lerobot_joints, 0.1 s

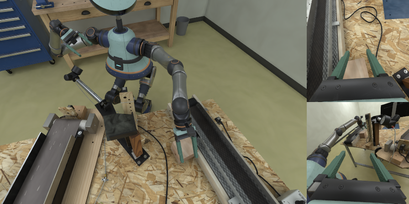R joints 61 49 -12 133 -70 68 27, 316 -73 1025, 24 93 -26, 89 -32 -33, 80. L joints 111 49 -108 36 -100 61 27, 630 633 884, 52 44 -74, 63 -78 -1, 54. Torso joints 105. Camera 851 547 1509, -56 -21 -80, -37 93 2
{"right_j1.pos": 61.3, "right_j2.pos": 49.1, "right_j3.pos": -11.7, "right_j4.pos": 133.1, "right_j5.pos": -70.2, "right_j6.pos": 67.9, "right_j7.pos": 26.7, "right_grip.pos": 100, "left_j1.pos": 111.0, "left_j2.pos": 49.1, "left_j3.pos": -108.2, "left_j4.pos": 35.6, "left_j5.pos": -99.5, "left_j6.pos": 61.4, "left_j7.pos": 27.3, "left_grip.pos": 67, "t1.pos": 104.8}

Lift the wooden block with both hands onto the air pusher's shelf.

{"right_j1.pos": 61.3, "right_j2.pos": 49.1, "right_j3.pos": -11.7, "right_j4.pos": 133.1, "right_j5.pos": -70.1, "right_j6.pos": 67.9, "right_j7.pos": 26.6, "right_grip.pos": 100, "left_j1.pos": 110.6, "left_j2.pos": 48.7, "left_j3.pos": -108.1, "left_j4.pos": 34.3, "left_j5.pos": -99.4, "left_j6.pos": 61.0, "left_j7.pos": 26.5, "left_grip.pos": 67, "t1.pos": 104.8}
